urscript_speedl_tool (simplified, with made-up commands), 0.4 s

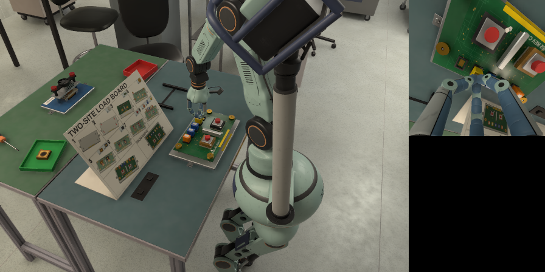R -17 902 1095, 1 100 -1, -40 0 -92, 0, tips 0 -6 146, 5 3 147, -7 3 146. Base. Camera 987, 0 68 73, 100 -1 0

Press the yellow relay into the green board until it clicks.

speedl(in_tool([0.000, -0.002, 0.018, 0.00, 0.00, 0.00]), a=5)
rq_move(252)
set_thumb([0.000, 0.000, 0.000])
set_index([0.000, 0.000, 0.000])
set_middle([0.000, 0.000, 0.000])
set_base([0.000, 0.000, 0.000])
